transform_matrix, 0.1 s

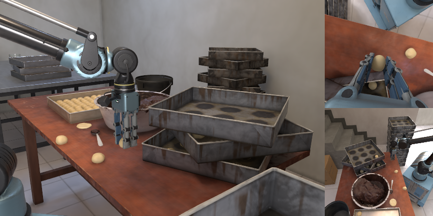R 409 -375 123, 0 0 -100, 71 71 0, 35. Camera -457 -601 478, 95 12 -27, 13 -99 0
matrix: -0.709 0.705 -0.001 0.409 0.705 0.709 0.003 -0.375 0.003 0.001 -1.000 0.123; gripper: 0.035

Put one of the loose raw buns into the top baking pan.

matrix: -0.709 0.705 -0.001 0.410 0.705 0.709 0.003 -0.379 0.003 0.001 -1.000 0.137
